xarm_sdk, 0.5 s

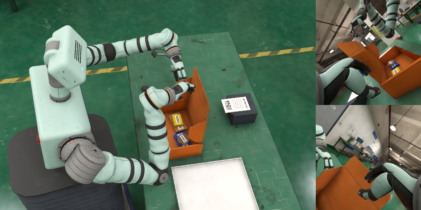R 481 -29 1100, 41 24 -88, 87 20 46, 28, tips 13 19 104, 18 59 105, 4 59 105. L 540 162 950, 2 -47 -88, -10 88 -47, 44, tips 13 -11 104, 18 -68 105, 4 -68 105. Base. Camera 111 -832 2140, 19 59 -78, 95 -32 0
right.set_servo_cartesian([481.4, -29.0, 1099.7, 152.6, -7.5, 106.8])
right.set_gripper_position(295)
right.move_thumb(12.9, 18.7, 104.2)
right.move_index(17.7, 59.2, 105.3)
right.move_middle(3.7, 59.4, 105.2)
left.set_servo_cartesian([539.8, 161.7, 949.9, -152.0, -1.6, -174.5])
left.set_gripper_position(468)
left.move_thumb(12.9, -10.8, 104.4)
left.move_index(17.9, -67.8, 105.3)
left.move_middle(3.9, -67.8, 105.0)
base.move(0.0, 0.0, 0.0)

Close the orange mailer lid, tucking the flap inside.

right.set_servo_cartesian([517.5, -26.6, 1130.8, 159.8, -2.1, 87.9])
right.set_gripper_position(298)
right.move_thumb(12.9, 18.4, 104.6)
left.set_servo_cartesian([593.7, 77.6, 969.0, -142.8, -0.2, -184.3])
left.set_gripper_position(469)
left.move_thumb(13.2, -10.3, 104.4)
left.move_index(17.9, -67.7, 105.3)
left.move_middle(3.9, -67.9, 105.0)
base.move(0.0, -0.1, 0.0)
